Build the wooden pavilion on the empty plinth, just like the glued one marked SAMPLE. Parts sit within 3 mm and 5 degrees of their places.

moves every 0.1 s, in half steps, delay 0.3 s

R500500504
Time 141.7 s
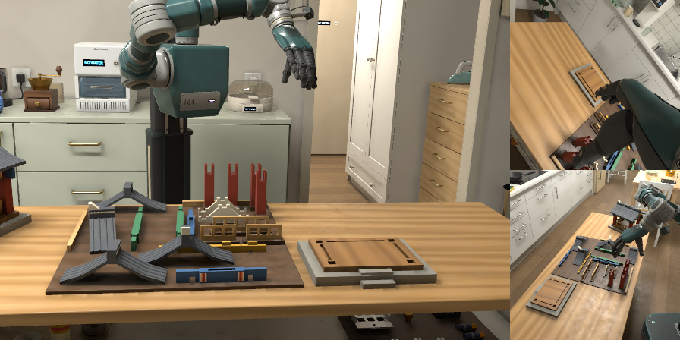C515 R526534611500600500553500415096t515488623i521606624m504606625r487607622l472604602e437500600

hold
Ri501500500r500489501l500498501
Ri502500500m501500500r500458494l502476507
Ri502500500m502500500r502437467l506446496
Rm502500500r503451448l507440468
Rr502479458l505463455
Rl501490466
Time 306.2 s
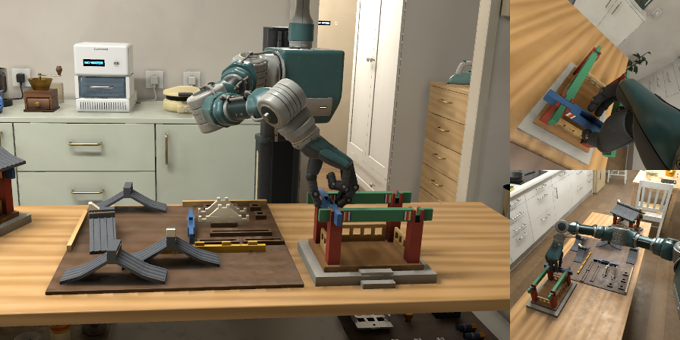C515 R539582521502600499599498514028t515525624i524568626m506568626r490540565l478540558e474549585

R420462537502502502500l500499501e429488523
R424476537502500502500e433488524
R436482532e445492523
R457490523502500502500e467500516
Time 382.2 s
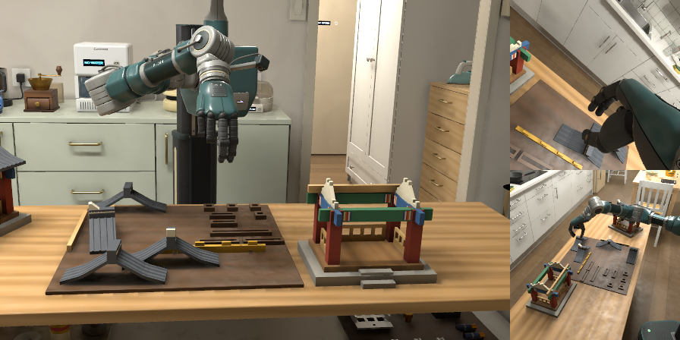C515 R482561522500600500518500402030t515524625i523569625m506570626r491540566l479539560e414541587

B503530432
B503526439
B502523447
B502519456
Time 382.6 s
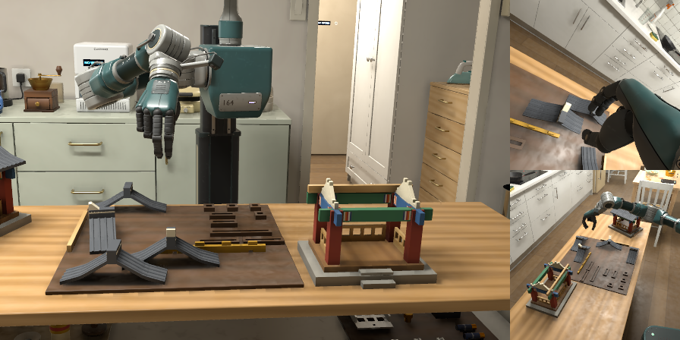C515 R457561526500600500498500400030t515524625i523569625m506570626r491540566l479539560e402541607

B501515466
B501510476
B500505487
hold
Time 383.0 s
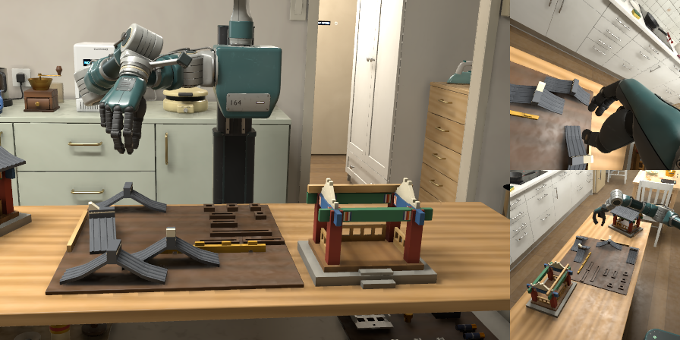C515 R436561534500600500481500402030t515524625i523569625m506570626r491540566l479539560e396541622

hold
hold
hold
R485512517500490500500
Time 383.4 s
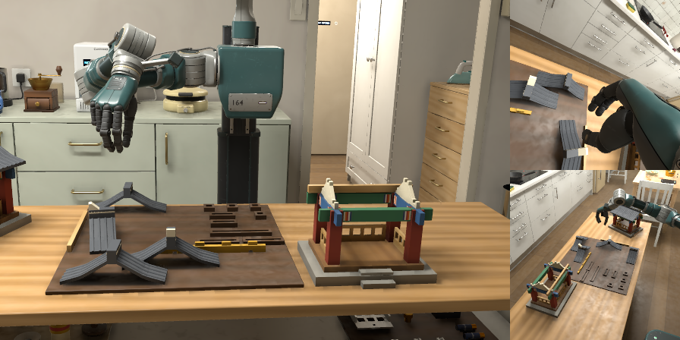C515 R432561536500600500477500403030t515524625i523569625m506570626r491540566l479539560e395541627

R466528530500478500500
R454540537500468500500
R458544535500464500500
R466550530500462498500
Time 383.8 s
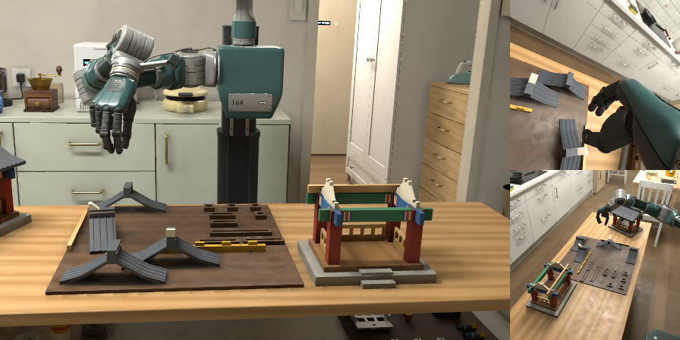C515 R430563538500600500482500402030t515524625i523569625m506570626r491540566l479539560e393542628

R472556528500462498500
R477564523500466500500
R483568517500472500500
R489562511500480500500
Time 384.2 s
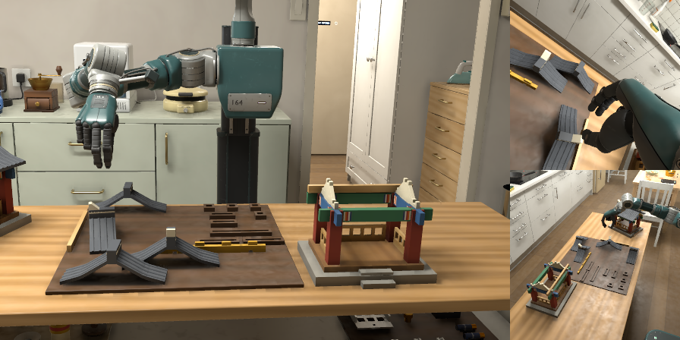C515 R422571544500600500505500400030t515524625i523569625m506570626r491540566l479539560e383546639

R494550506500490500500
R500528504500496500500
R502510504
hold
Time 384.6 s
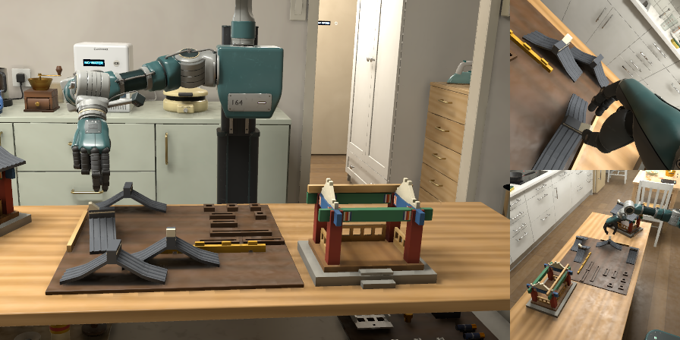C515 R418585547500600500526500403030t515524625i523569625m506570626r491540566l479539560e379550646

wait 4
R504498500
hold
hold
hold
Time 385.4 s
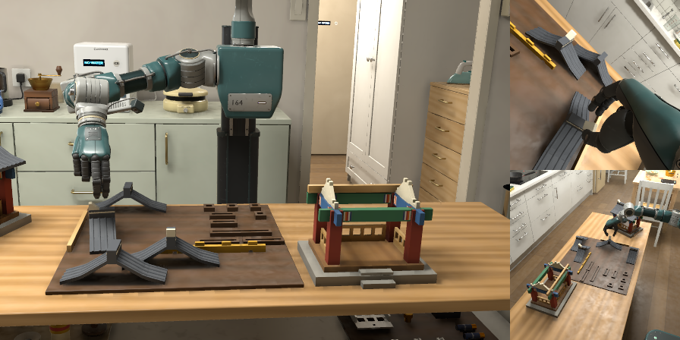C515 R417589547500600500527500404030t515524625i523569625m506570626r491540566l479539560e379551646

R502514500500500498500
R504530498502500496500
R504540500502500496500
R504538502
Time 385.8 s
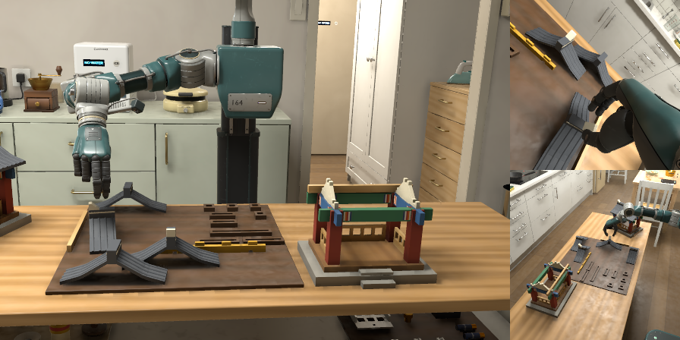C515 R418589547500600500527500404030t515524625i523569625m506570626r491540566l479539560e379551646

R502532504
R502524504e500504502
R502514502e500498500
hold
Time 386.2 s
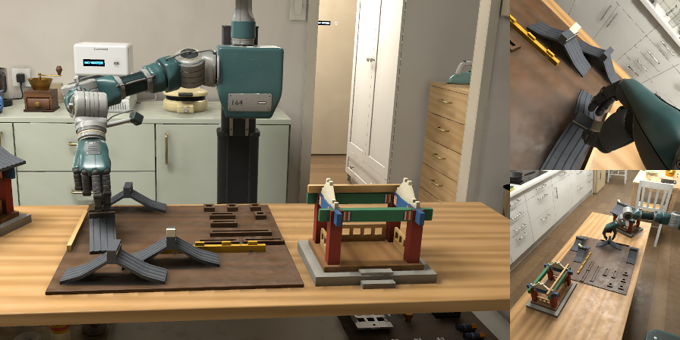C515 R418597546502600501527500404030t515524625i523569625m506570626r491540566l479539560e379554646

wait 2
Rt500506500i500496500m500495500
hold
Rt500506500i500496500m500495500
Rt500505500i500496501m500494500
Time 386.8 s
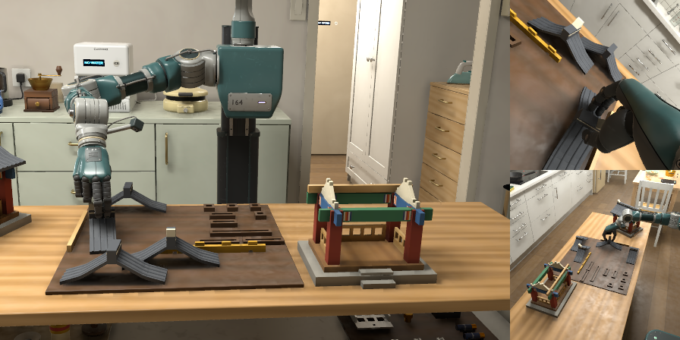C515 R418600546502600501527500404030t515524625i523569625m506570626r491540566l479539560e379554646

Rt500505500i500496500m500495500
Rt500503500i500495500m500494500
Rt500500499m500500499
Rt500507498i500497499m500497498r500500499l500500499
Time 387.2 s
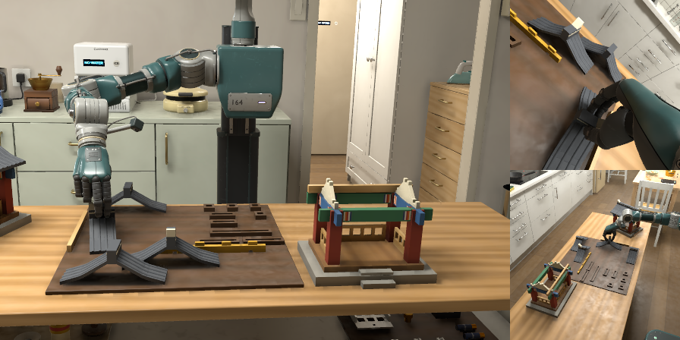C515 R418600546502600501527500404019t515530625i523565625m506564626r491540566l479539560e379554646

Rt501514496i499496498m500495497r500500497l500500497
Rt501518495i499494498m500493497l501500497
R508494503i499493498m500492497r500500497
R522490507t501515495r500500497l501501498
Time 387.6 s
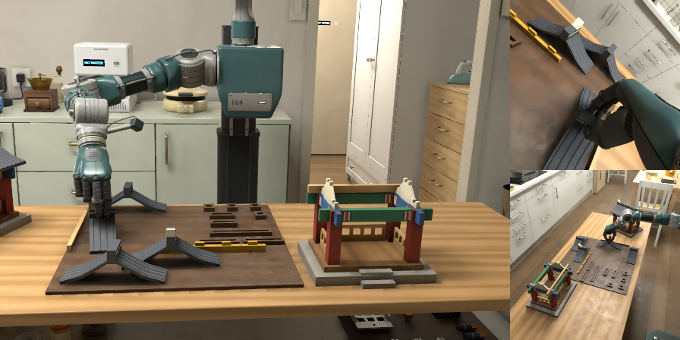C515 R418600546502600501527500404016t515530625i524561626m506561626r491540566l479539560e379554646

R529492508l500500498
R527502508r500500497l500500498
R516506507l500500498
Rr499500497l500501498
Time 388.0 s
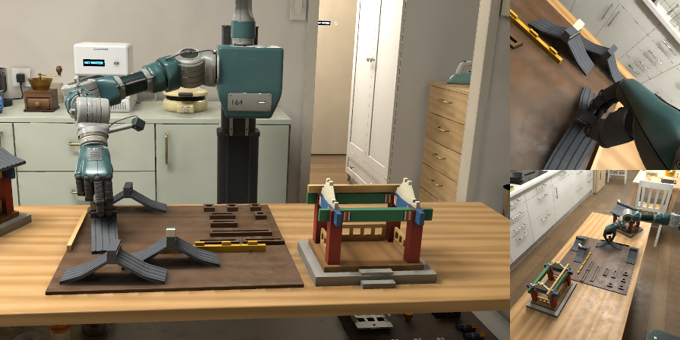C515 R420600547502600501527500404013t515533625i524561626m506561626r491540562l479539556e379554646

hold
Rr500501498l500501498
R502498502
Rt501508498i499496499m500496499
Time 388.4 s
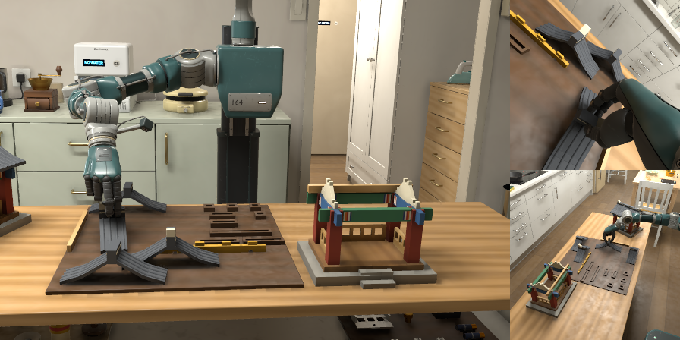C515 R423600548502600501527500404013t515533624i524561626m506561625r490540559l479540553e380554646

Rt500501500i500500501m500499500r500499501l500500501
Rt500499500i500501500m500501500
R502500504t500499500i500502500m500502500
Rt500498499i500502499m500502499
Rt500498500i500503500m500503500
Rt500495500i500505500m500505500r500500503l501499502
Ri500504500m500504500l500499504
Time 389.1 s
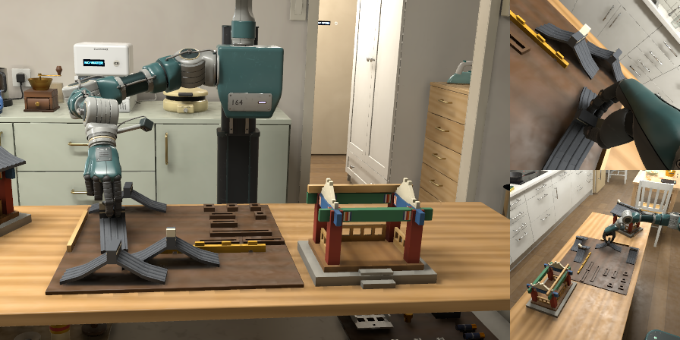C515 R424600548502600501527500404017t515531625i524563626m507563626r491539558l478541553e380554646

Rr500500503
Rr499501504l500500503
R502486502
R502466502r500501503l500500502
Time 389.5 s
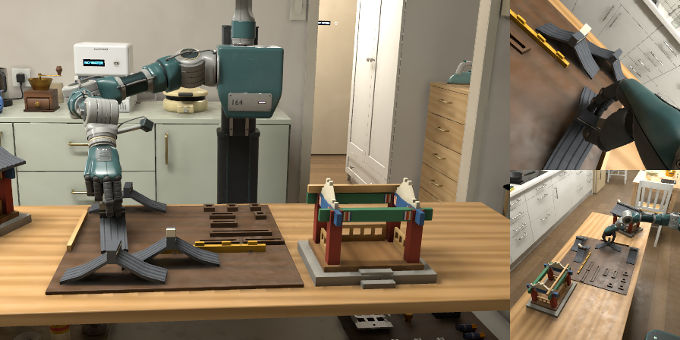C515 R424600548502600501527500404026t515527625i524568626m507568626r491539560l479540555e380554646

R496450502498506500500r500500502
R488444505498516500500i500499500
R479452509500526502500r500500501l501499501
R471466512500532502500
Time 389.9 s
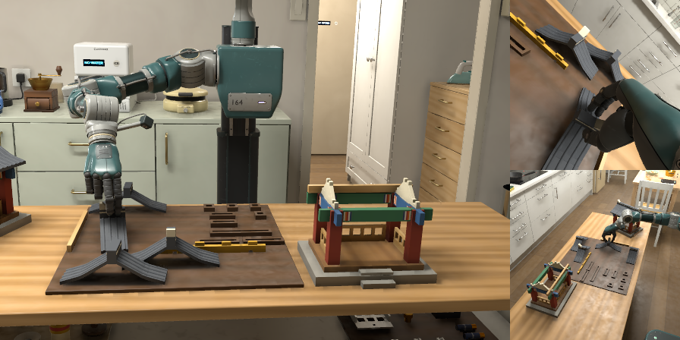C515 R424597548502600501527500404027t515526625i524568626m507568625r490540564l478540558e380554646

R463478512500536502500
R459482515500538502500
R455484517500540502500
R451486517500540502500
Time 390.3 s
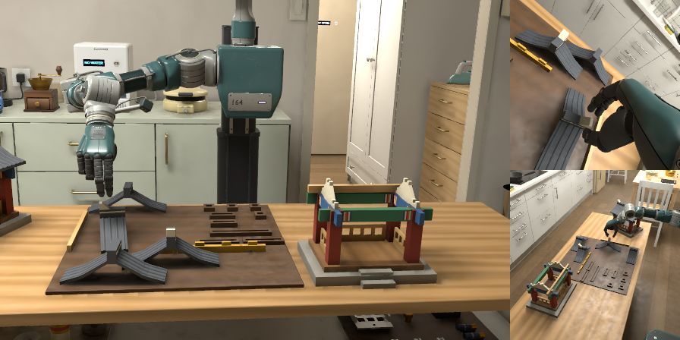C515 R419588549502600500511500401027t515526625i524567626m507568625r490540566l479539559e378550647

R447486519500538502500
R441486522500538502500
R435488522500538502500
R431488522500536502500
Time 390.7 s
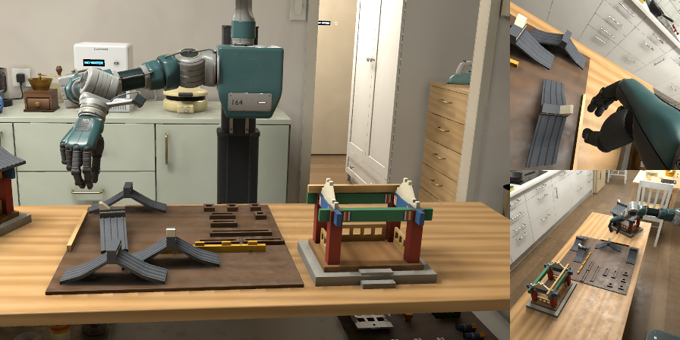C515 R409585552501600500482500402027t515526625i524567626m507568625r490540566l479539560e376548650

R435490522500530502500
R441492522500526502500
R457494517500518500500
hold
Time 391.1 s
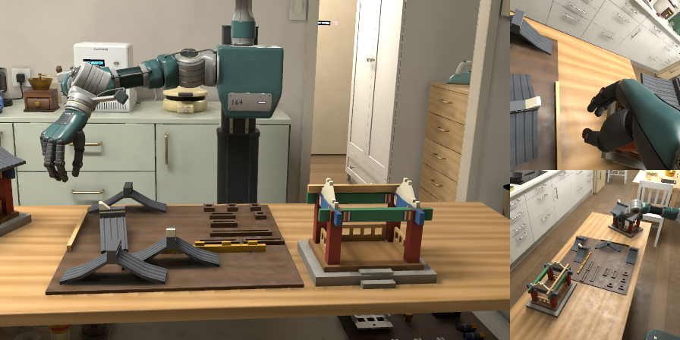C515 R395583556500600500456500410027t515526625i524567626m507568625r490540566l479539560e373546655

R498498502
hold
hold
hold
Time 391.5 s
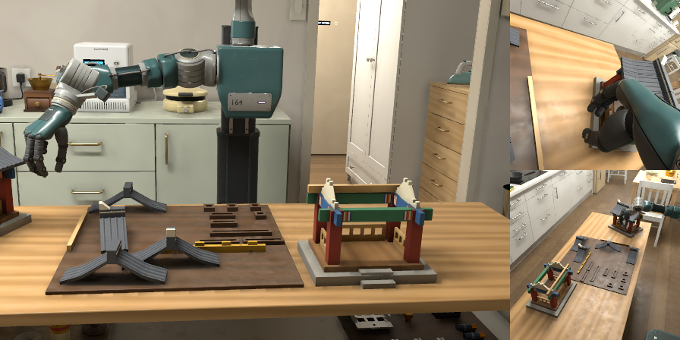C515 R386582559500600500444500417027t515526625i524567626m507568625r490540566l479539560e371545658

hold
B503506500
B508518501
B514532501
B518544502
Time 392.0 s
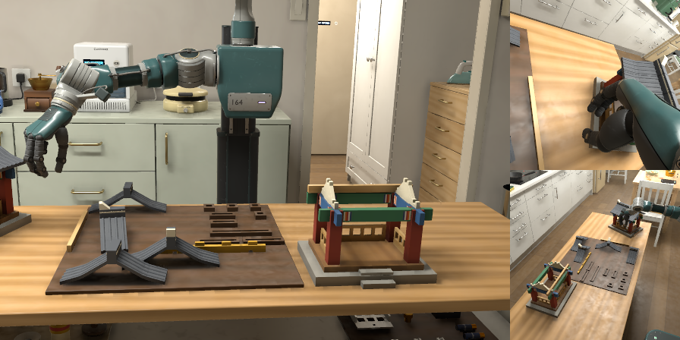C515 R386582559500600500445500417027t515526625i524567626m507568625r490540566l479539560e371545658

B522552502
B524557502
B525558502
B524556502
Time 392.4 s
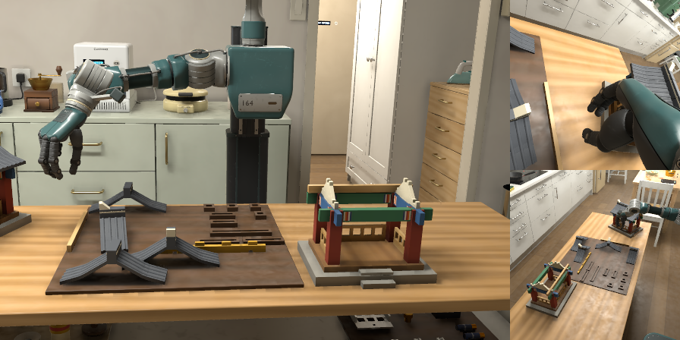C515 R398582555500600500445500417027t515526625i524567626m507568625r490540566l479539560e383545654

R498498504 B522551502
B519543501
B514533501
B509521501
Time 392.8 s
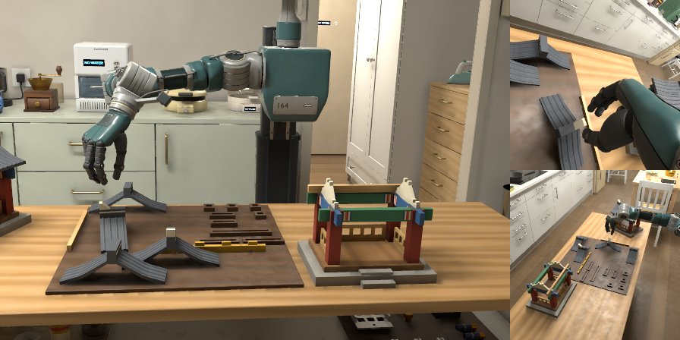C515 R422582547500600500445500416027t515526625i524567626m507568625r490540566l479539560e409545646

B504509500
hold
hold
hold
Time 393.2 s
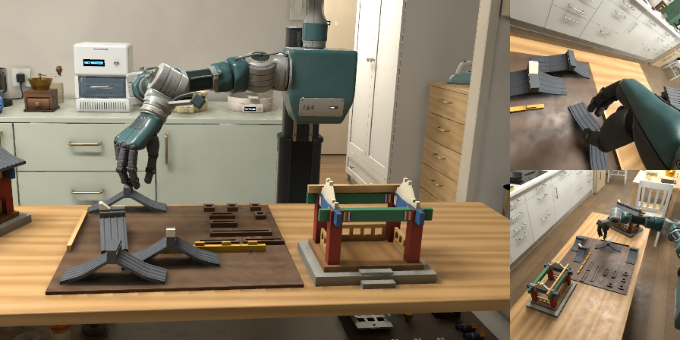C515 R441582541500600500446500416027t515526625i524567626m507568625r490540566l479539560e425545641

hold
hold
hold
hold
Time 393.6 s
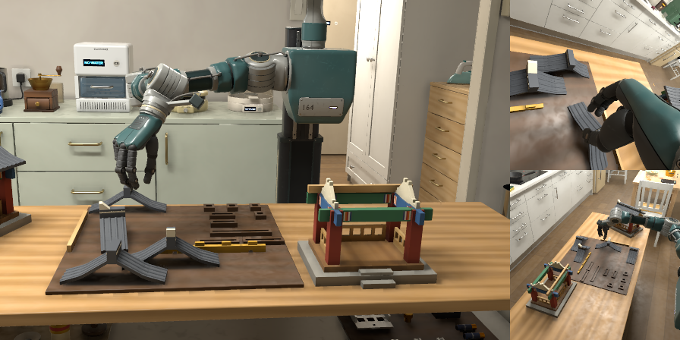C515 R440582542500600500446500416027t515526625i524567626m507568625r490540566l479539560e425545641

hold
R475500510500510500500t500502500i500498500m500497500
R449502517500520500500t500505499i500497499m500498499
R431504522500528500500t500502500i500498500m500498500
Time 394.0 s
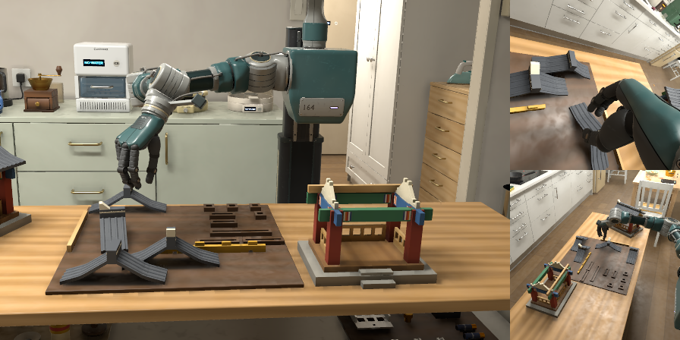C515 R441582541500600500446500416027t515526625i524567626m507568625r490540566l479539560e425545641

R429504523500532502500
R433506522500534502500
R439506522500536502500
R445506519498536500500
